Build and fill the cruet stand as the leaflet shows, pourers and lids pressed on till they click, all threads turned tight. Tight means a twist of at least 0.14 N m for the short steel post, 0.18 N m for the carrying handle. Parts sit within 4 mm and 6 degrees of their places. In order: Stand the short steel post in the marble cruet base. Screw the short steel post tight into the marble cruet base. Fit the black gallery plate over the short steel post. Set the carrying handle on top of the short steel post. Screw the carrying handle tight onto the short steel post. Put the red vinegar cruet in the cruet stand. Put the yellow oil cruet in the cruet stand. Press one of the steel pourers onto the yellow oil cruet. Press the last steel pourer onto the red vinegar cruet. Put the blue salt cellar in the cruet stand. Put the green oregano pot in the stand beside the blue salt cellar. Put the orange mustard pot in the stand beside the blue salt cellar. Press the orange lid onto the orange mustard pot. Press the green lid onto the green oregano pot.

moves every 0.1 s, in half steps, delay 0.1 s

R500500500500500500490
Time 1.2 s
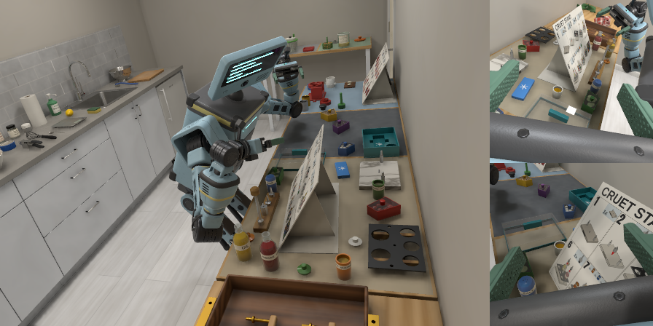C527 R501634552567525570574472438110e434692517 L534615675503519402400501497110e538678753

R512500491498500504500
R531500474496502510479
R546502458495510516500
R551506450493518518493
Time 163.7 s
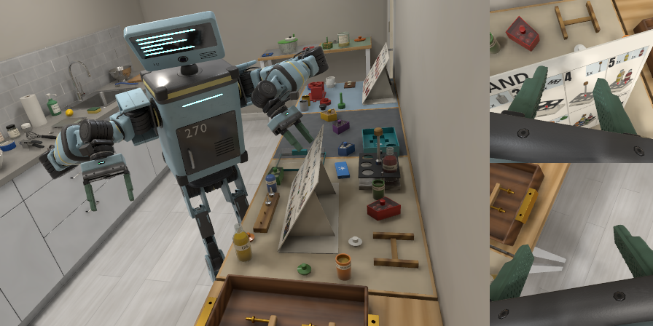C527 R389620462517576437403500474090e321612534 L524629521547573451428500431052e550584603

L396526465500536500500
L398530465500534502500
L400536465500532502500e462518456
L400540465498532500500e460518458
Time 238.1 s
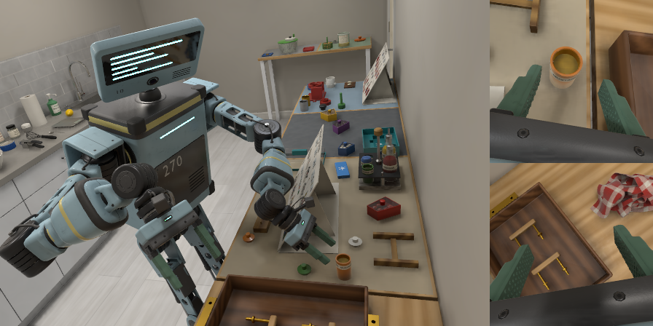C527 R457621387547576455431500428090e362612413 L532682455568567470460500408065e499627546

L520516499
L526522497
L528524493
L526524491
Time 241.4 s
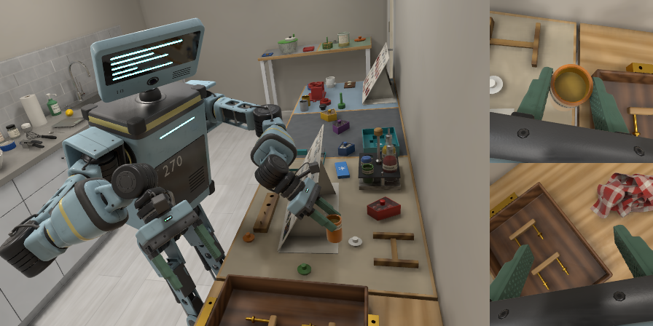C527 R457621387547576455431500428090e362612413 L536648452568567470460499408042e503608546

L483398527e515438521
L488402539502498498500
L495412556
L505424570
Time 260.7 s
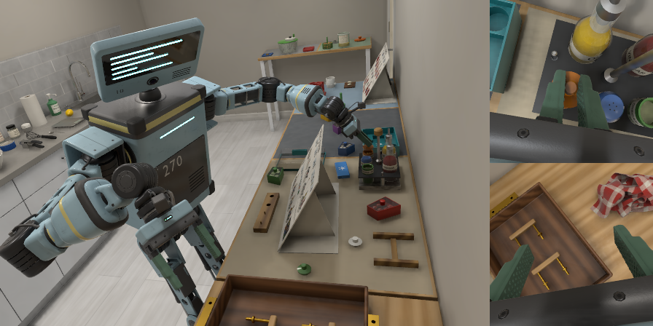C527 R457621387547576455431500428090e362612413 L601673596563576484476500403015e508616651

hold
L498504500
L498508502
L498510502
L500508502500498498500
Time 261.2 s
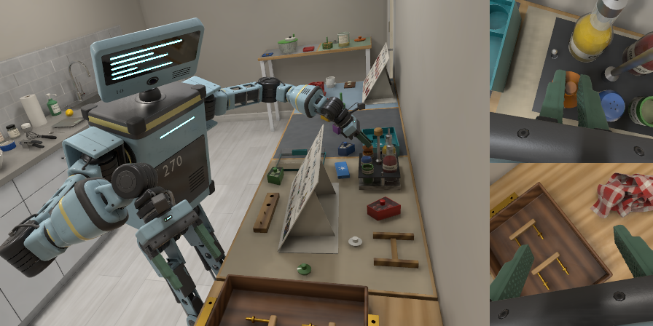C527 R457621387547576455431500428090e362612413 L601674597563576484476500403015e508617651

L500508502
L500510500500500500500
L500510500
L500510500
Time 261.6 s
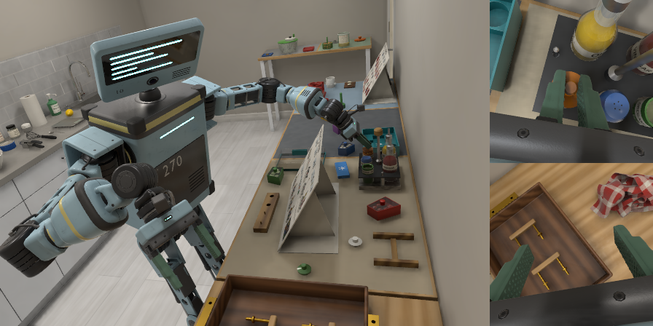C527 R457621387547576455431500428090e362612413 L601676597563576485477500403015e508617651

L500510500e502496496
L500510500
L500508500
L498514500
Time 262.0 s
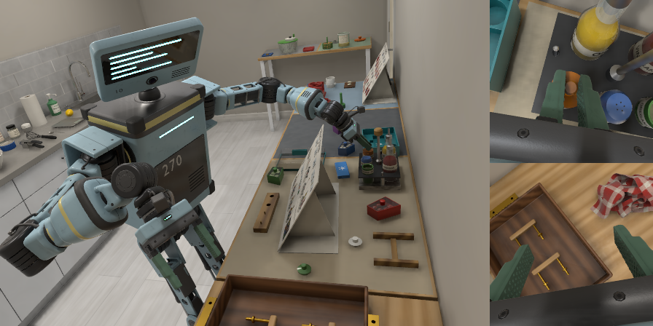C527 R457621387547576455431500428090e362612413 L601678597563576485477500403015e508617651

L498514500
L498518500
L500502500500500500500
L500500500500500502500
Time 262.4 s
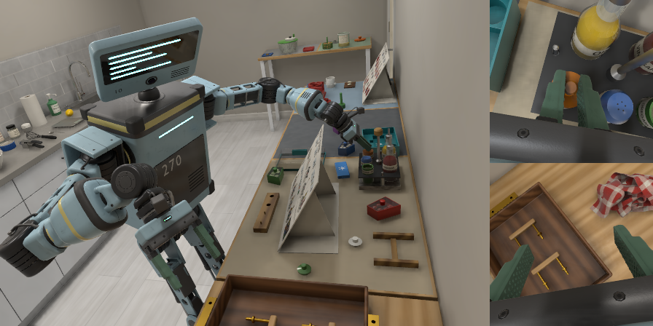C527 R457621387547576455431500428090e362612413 L601678597564575485477500403015e508617651

hold
hold
hold
hold
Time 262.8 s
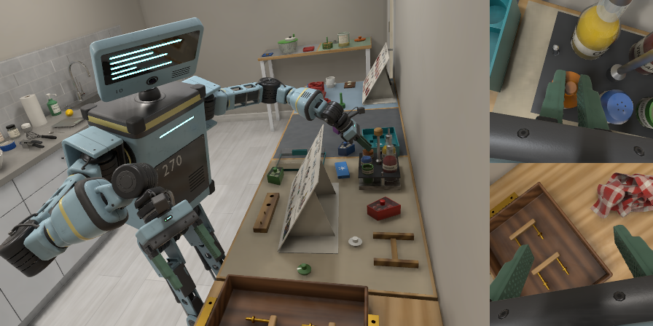C527 R457621387547576455431500428090e362612413 L601678597564575484477500403015e508617651

L498500500500500502510
hold
hold
hold
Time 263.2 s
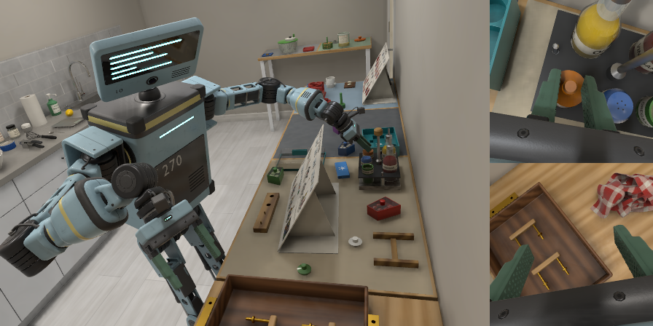C527 R457621387547576455431500428090e362612413 L601678597563576484477499403025e508617651

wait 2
L492474502
L480446503500500500503
L470420501500500498500
L460410496500500498506
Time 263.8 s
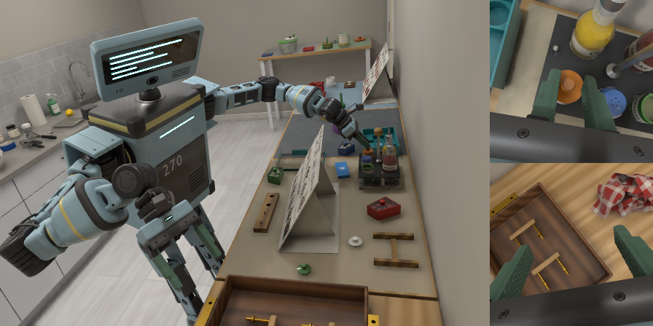C527 R457621387547576455431500428090e362612413 L598670597563576485477499403028e505614655

L455406488
L449410479500500500506
L446416467500500498500
L442422459
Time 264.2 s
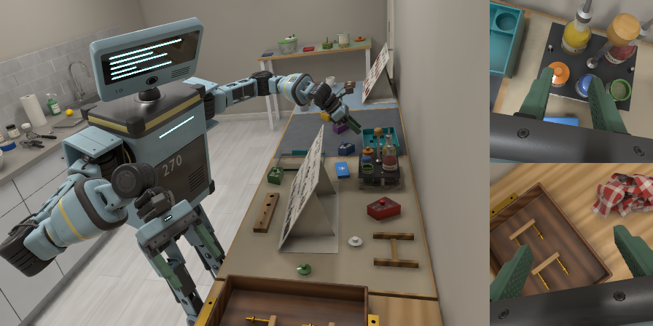C527 R457621387547576455431500428090e362612413 L588650594564575484477500403040e501609660

L438430449
L435440443500500500500
L433450435500500498500e519488479
L431458429
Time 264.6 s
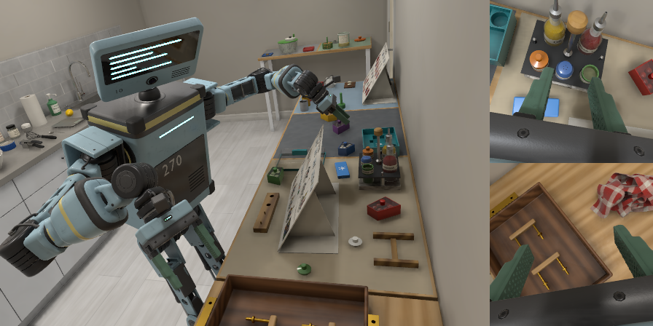C527 R457621387547576455431500428090e362612413 L574636583565574484477500403040e503607657

L430466424
L430478422500502500500
L432484421500502498500
L432488419e543494432
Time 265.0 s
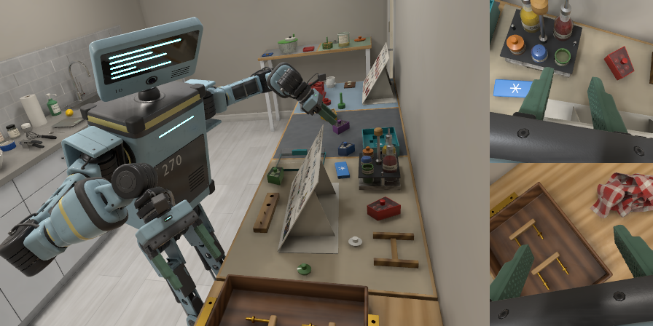C527 R457621387547576455431500428090e362611413 L559630566566573484476500403040e511606647

L432496417500502498500e542492424
L434502415
L434506415
L436514415500502500500
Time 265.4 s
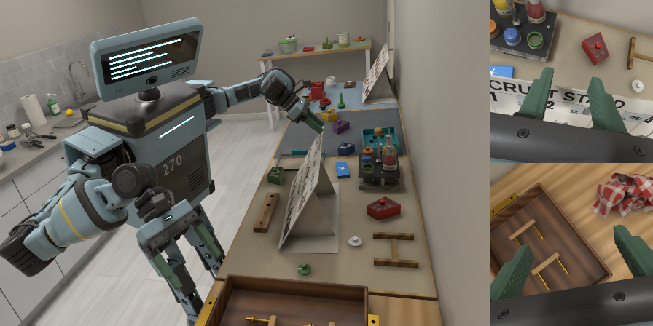C527 R457620387547576455431500428090e362611413 L544629548567573483475500403040e520606629

L436520415
L436524415500502498500e519492397
L438528415500502498500e511466398
L440528415e505450400
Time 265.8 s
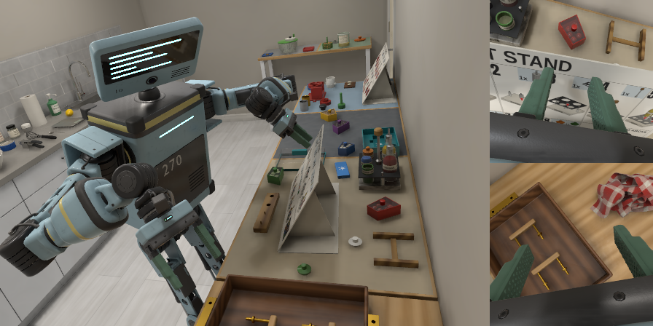C527 R457621387547576455431500428090e362611413 L531634530567572482474501403040e524603607

L442534417500504500500e497460398
L444538417e489468397
L446542417e483488399
L448546419498502500500e477512401
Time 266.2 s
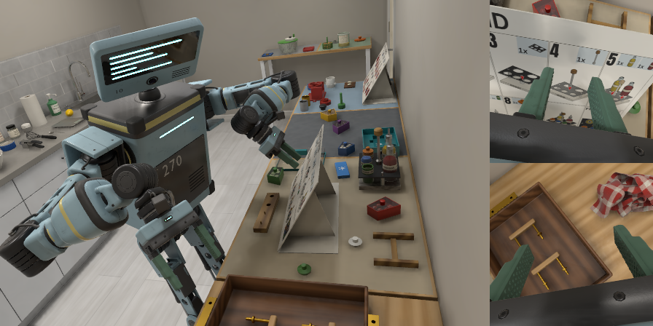C527 R457621387547576455431500428090e362611413 L518641512567572481473501404040e521597584

L450554419500504500500e475530407
L452556420e470534410
L456558422
L460562422498502500500
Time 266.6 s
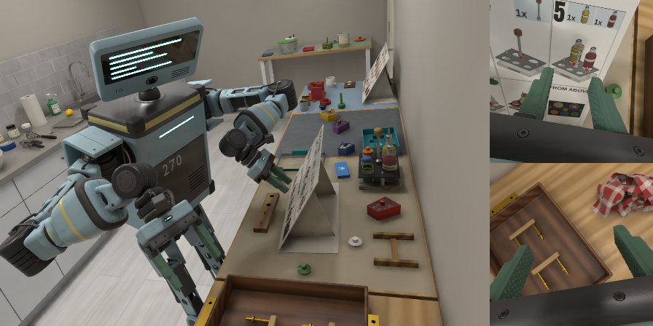C527 R457621387547576455431500428090e362612413 L508653494567572481471501404040e515604564

L464568424498504500500
L470572426
L481578429500502502500
L491582433500502502500
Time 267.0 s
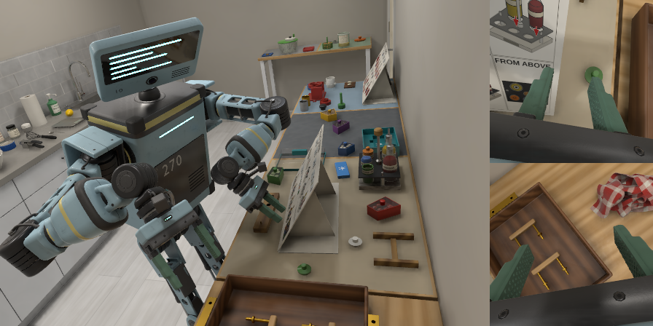C527 R457621387547576455431500428090e362612413 L501668478567572480470501405040e505614550

L505584442
L518580451498504502500
L528566465
L529550479500502500500
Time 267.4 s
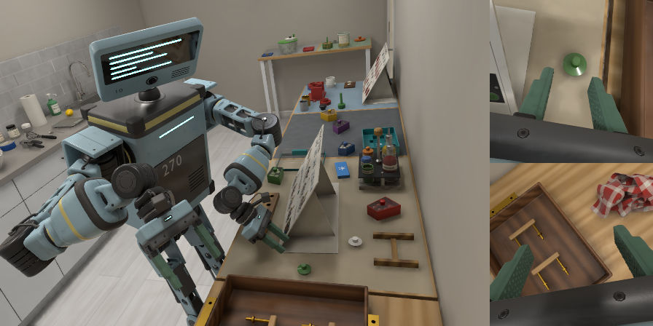C527 R457621387547576455431500428090e362612413 L503685466566572479469500405040e498624544

L520528491
hold
hold
hold
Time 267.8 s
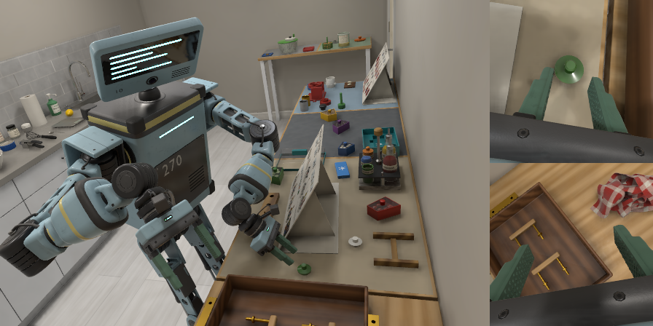C527 R457621387547576455431500428090e362612413 L506690464566572478468501405040e497626544

L514510495
L526522491
L533530490
L531532489
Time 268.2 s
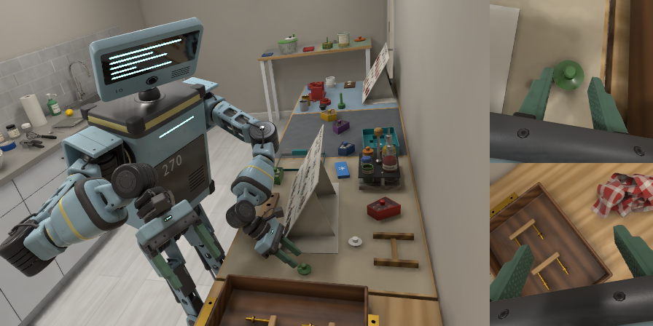C527 R457621387547576455431500428090e362612413 L511694463566572478468501405040e496628543

L526526491498500500500
L518520495
hold
hold
